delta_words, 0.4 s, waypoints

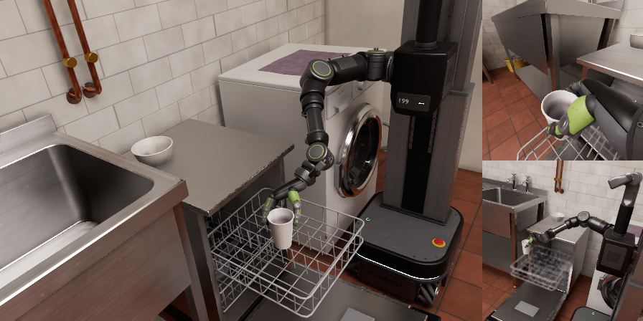R 34 676 827, -12 75 -66, -98 0 17, 63, tips 16 13 114, 25 96 111, 6 88 114, -11 89 111, -29 97 91. Camera 1175, -6 50 87, 99 12 0

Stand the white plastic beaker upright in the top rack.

R right 28 down 88 near 15 ccw 6 close 15t500506500i500499500m500495500r500500500l500500500
